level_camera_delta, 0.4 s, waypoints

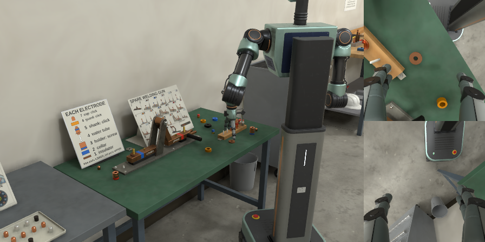R 784 795 2280, 0 100 0, -99 0 -15, 126, tips 0 -75 146, 12 74 147, -12 74 147. L 276 863 2052, 0 100 0, 14 0 -99, 126, tips 0 75 146, 12 -74 146, -12 -74 147. Base. Camera 940, 0 36 93, 100 1 0

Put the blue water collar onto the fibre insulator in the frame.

R500500500500500500500i500500500m500500500 L500500500500500500500t500500500i500500501m500500501 B510450443
